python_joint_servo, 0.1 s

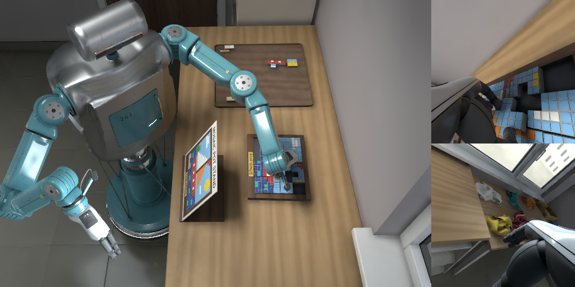R joints 47 56 -13 124 56 -102 36, 474 -330 230, 0 0 -100, 100 0 0, 96, tips 15 -12 123, 21 106 124, 4 106 125. L joints 90 18 -108 44 73 -101 112, 566 326 36, -30 0 -95, 1 -100 0, 22, tips 17 -21 107, 17 -71 108, 7 -45 63. Torso joints 289. Base. Camera 1015 -354 1299, -45 36 -82, 65 76 -2
right.servo_j([0.827, 0.972, -0.226, 2.173, 0.980, -1.772, 0.622])
right.gripper.move(0.096)
right.move_thumb(0.015, -0.012, 0.123)
right.move_index(0.021, 0.106, 0.124)
right.move_middle(0.004, 0.106, 0.125)
left.servo_j([1.566, 0.320, -1.882, 0.769, 1.273, -1.762, 1.962])
left.gripper.move(0.022)
left.move_thumb(0.017, -0.021, 0.107)
left.move_index(0.017, -0.071, 0.108)
left.move_middle(0.007, -0.045, 0.063)
torso.move(0.289)
base.move(0.000, 0.000, 0.000)

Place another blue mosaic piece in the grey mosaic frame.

left.servo_j([1.564, 0.307, -1.881, 0.749, 1.272, -1.761, 1.956])
left.gripper.move(0.006)
left.move_thumb(0.017, -0.031, 0.104)
left.move_index(0.018, -0.061, 0.104)
left.move_middle(0.007, -0.044, 0.063)
